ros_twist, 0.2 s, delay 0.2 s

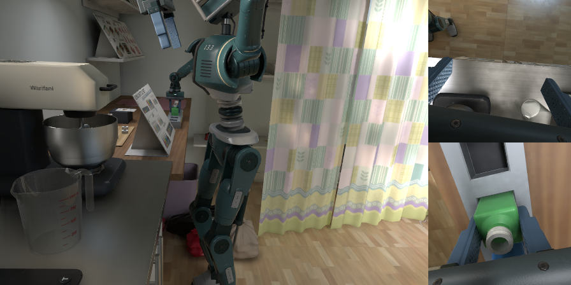R 82 -663 923, 0 0 -100, 96 -29 0, 43. L 363 485 1325, -29 13 -95, 42 91 0, 110. Base. Camera 531 1241 1321, -34 -89 -30, -94 34 5

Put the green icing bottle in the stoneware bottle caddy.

right_twist: {linear: {x: 0.000, y: 0.000, z: 0.048}, angular: {x: 0.00, y: 0.00, z: 0.00}}
right_gripper: {position: 0.053}
left_twist: {linear: {x: 0.000, y: 0.000, z: 0.000}, angular: {x: 0.00, y: 0.00, z: 0.00}}
left_gripper: {position: 0.110}
cmd_vel: {linear: {x: 0.000, y: 0.000}, angular: {z: 0.00}}
